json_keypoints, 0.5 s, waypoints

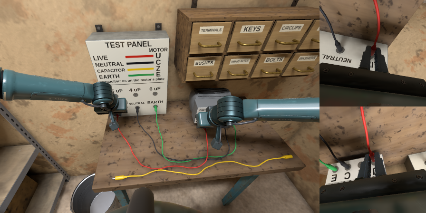R 480 -225 70, 50 -2 -87, 4 100 0, 11. L 585 130 70, 50 0 -86, 0 100 1, 11. Base. Head -6 41. Camera 113 -8 512, 75 -7 -66, -10 -100 0
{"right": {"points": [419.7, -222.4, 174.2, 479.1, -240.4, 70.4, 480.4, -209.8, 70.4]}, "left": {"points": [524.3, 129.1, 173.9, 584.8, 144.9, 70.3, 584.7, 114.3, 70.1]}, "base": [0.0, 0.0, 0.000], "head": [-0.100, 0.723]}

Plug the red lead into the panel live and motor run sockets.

{"right": {"points": [427.5, -223.9, 169.9, 487.1, -236.8, 66.1, 488.1, -216.8, 66.0]}, "left": {"points": [530.5, 128.4, 169.2, 591.3, 139.1, 65.9, 591.3, 119.1, 65.7]}, "base": [-0.1, 0.1, 0.000], "head": [-0.098, 0.722]}
